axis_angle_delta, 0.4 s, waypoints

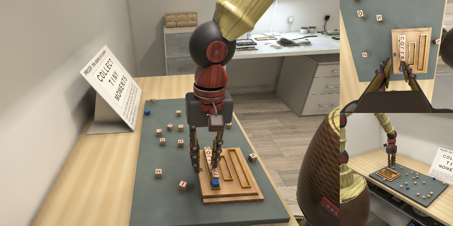R 496 -165 98, 0 0 -100, -94 34 0, 32. Camera 703 157 472, -30 -80 -53, -93 38 -5

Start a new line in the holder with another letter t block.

position: 2.4 -14.8 0.0; rotation: -0.05 0.00 1.00 5.6
